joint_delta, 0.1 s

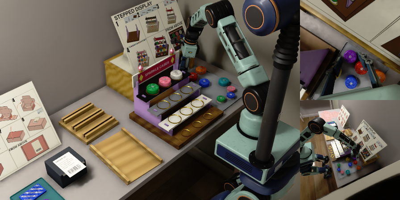R joints 15 49 -17 81 28 52 88, 590 -216 67, 12 12 -99, 74 -67 0, 60. Torso joints 345. Base. Camera -510 1113 1206, 56 -56 -61, -71 -70 -1

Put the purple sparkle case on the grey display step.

R500502501501501497498500
